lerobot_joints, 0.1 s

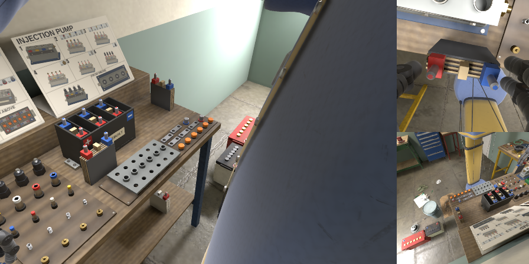R joints 93 -5 -116 98 -63 0 -78, 583 227 979, -1 0 -100, 1 -100 0, 107, tips 0 -66 177, 15 63 178, -15 64 178. Torso joints 914. Base. Camera 133 282 1565, 29 -74 -61, -90 -43 9
{"j1.pos": 93.0, "j2.pos": -5.2, "j3.pos": -116.4, "j4.pos": 97.9, "j5.pos": -63.3, "j6.pos": -0.3, "j7.pos": -78.3, "grip.pos": 70, "thumb_x.pos": 0.0, "thumb_y.pos": -65.7, "thumb_z.pos": 176.6, "index_x.pos": 15.2, "index_y.pos": 63.4, "index_z.pos": 178.3, "middle_x.pos": -15.2, "middle_y.pos": 64.1, "middle_z.pos": 178.2, "t1.pos": 914.3, "forward.pos": 0.0, "left.pos": 0.0, "turn_left.pos": 0.0}

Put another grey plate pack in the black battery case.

{"j1.pos": 93.0, "j2.pos": -5.2, "j3.pos": -116.4, "j4.pos": 97.9, "j5.pos": -63.3, "j6.pos": -0.3, "j7.pos": -78.3, "grip.pos": 63, "thumb_x.pos": 0.0, "thumb_y.pos": -57.7, "thumb_z.pos": 176.6, "index_x.pos": 15.2, "index_y.pos": 55.4, "index_z.pos": 178.3, "middle_x.pos": -15.2, "middle_y.pos": 56.1, "middle_z.pos": 178.2, "t1.pos": 914.3, "forward.pos": 0.0, "left.pos": 0.0, "turn_left.pos": 0.0}
